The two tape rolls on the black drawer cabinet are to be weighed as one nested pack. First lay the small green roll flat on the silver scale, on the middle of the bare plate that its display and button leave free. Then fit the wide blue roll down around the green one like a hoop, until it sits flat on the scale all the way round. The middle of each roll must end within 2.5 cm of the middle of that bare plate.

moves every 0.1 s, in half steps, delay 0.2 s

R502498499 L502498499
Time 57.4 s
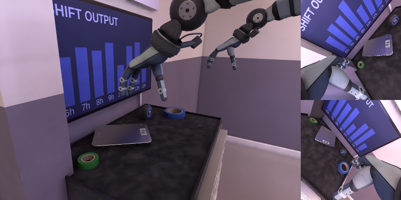C517 R573517433500600501411500546080t513490603i518589604m503590605r489590602e613465360 L498527355500600500589500454080t513510603i518411604m503411605r489410602e549474280

hold
Ri501500500r500491501 L502500496
Rm501500500r500464495
Ri502500500m502500500r502446473
Rr502455456
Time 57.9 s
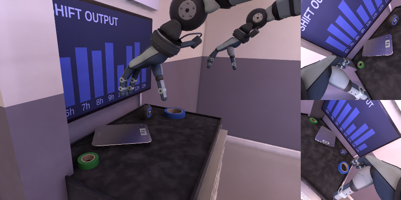C517 R573517433500600500411500546080t513490603i518589604m503590605r489588602e613465360 L498527354500600500589500454080t513510603i518411604m503411605r489410602e549474280

Rr502478459
Rr501496477
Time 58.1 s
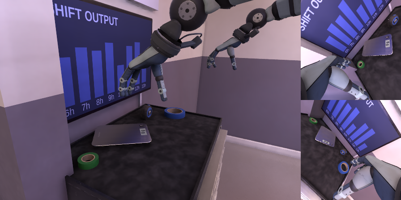C517 R573517433500600500411500546080t513490603i519589604m504590605r489555597e613465360 L498527354500600500589500454080t513510603i518411604m503411605r489410602e549474280

hold
Ri500499501r500500497
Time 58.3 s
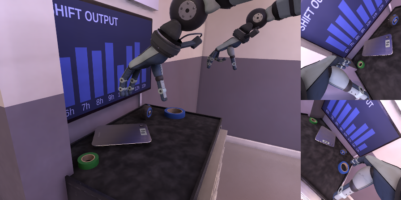C517 R573517433500600500411500546080t513490603i520589604m505590605r491533564e613465360 L498527354500600500589500454080t513510603i518411604m503411605r489410602e549474280

R494504492t500503501i500494501m500496500
R483510485498500501500t500507501i500490501m500493500
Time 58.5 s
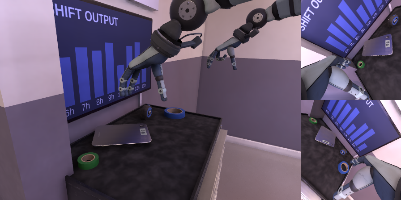C517 R573517433500600500411500546080t513489603i520589604m505590605r492533557e613465360 L498527354500600500589500454080t513510603i518411604m503411605r489410602e549474280

R463518473498500504500t500510501i500489500m500490500
R441528463497498505500t500511500m500489500
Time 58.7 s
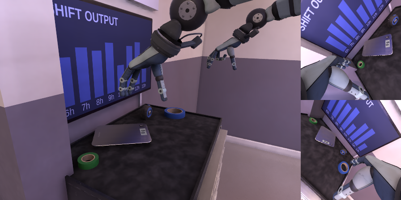C517 R572518432500600500411500546080t513490603i520587605m505589605r492533556e613465360 L498527354500600500589500454080t513510603i518411604m503411605r489410602e549474280

R428536456495498507500t500511500i500494499m500489500e476512486
R422540452494498508500t500511500i500493500m500489500e494504492
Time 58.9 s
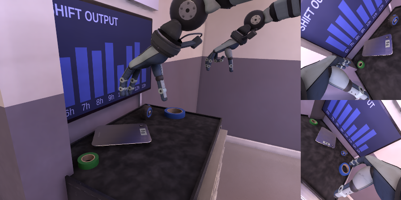C517 R568519430499600500411499546072t513496605i520578606m505583605r491533555e611466359 L498527354500600500589500454080t513510603i518411604m503411605r489410602e549474280

R424540451492498509500t500511500i500490500m500489500e495502497
R424540451490498510500t500506500i500497500m500498500e490504503
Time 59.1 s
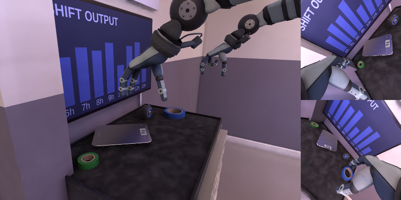C517 R560524425497600498411498545061t513502604i520575605m505576605r491533555e608468357 L498527354500600500589500454080t513510603i518411604m503411605r489410602e549474280

R421540451490498513500t501520497i500490499m500491498r500501498e482508507
R420540452490496513500t500501500i500499500m500498500r500501500e483508514
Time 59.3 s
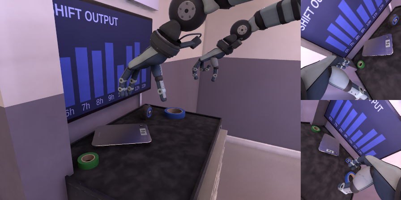C517 R551528420494600495411497545048t513509605i520570605m505570605r491533555e608468356 L498527354500600500589500454080t513510603i518411604m503411605r489410602e549474280

R420542452490496513500t500501500i500496500m500496500r500500501e489504527
R422542452490498513500t500509498i500494499m500494499r500500501e492502538
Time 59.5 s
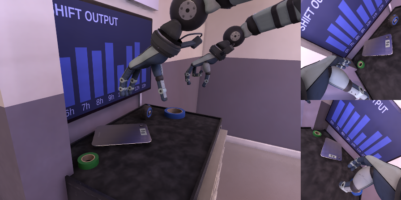C517 R542532415489599491411494544041t513514604i520567605m505568605r491534555e606468356 L498527354500600500589500454080t513510603i518411604m503411605r489410602e549474280

R422540452490498513500t500498500i500499500m500499500e483508539
R422540452490496513500e473516540
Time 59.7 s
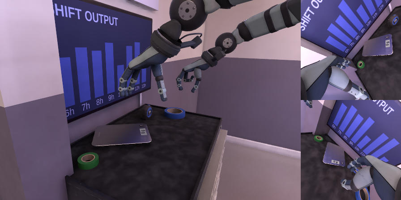C517 R533537410485598487410492543035t513517604i520565605m505565605r491534555e605469359 L498527354500600500589500454080t513510603i518411604m503411605r489410602e549474280

R421542451490496513500e460526530
R421542451490498513500e454530529
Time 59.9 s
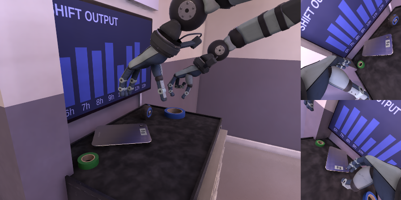C517 R524541405480597483410489543026t513522603i520561605m505561604r491534555e604469363 L498527354500600500589500454080t513510603i518411604m503411605r489410602e549474280

R420542452492498512500e451534529 L502498499
R421540453492498512500
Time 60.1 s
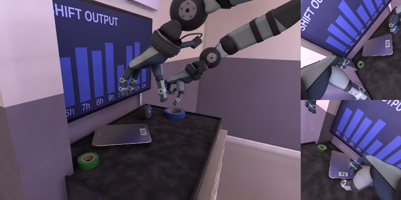C517 R515546399476595479410487542034t513516604i520563605m505563605r491534555e600472366 L498527354500600500589500454080t513510603i518411604m503411605r489410602e549474280

R421542451493496511500e448548522
R421542451493496511500e448554522
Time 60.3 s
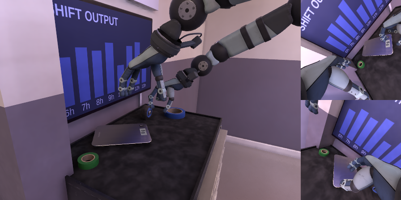C517 R506551394472593475410484541036t513515604i520563605m505564605r491534555e595475370 L498527354500600500589500454080t513510603i518411604m503411605r489410602e549474280

R421540451494498508500e446560516
R421540451495500507500e446564513
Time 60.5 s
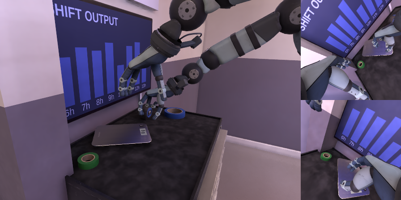C517 R497555389469591472410482541036t513515604i520563605m505564605r491534555e590480371 L498527354500600500589500454080t513510603i518411604m503411605r489410602e549474280

R421540451e445572509
R420540452500500503500e447582504
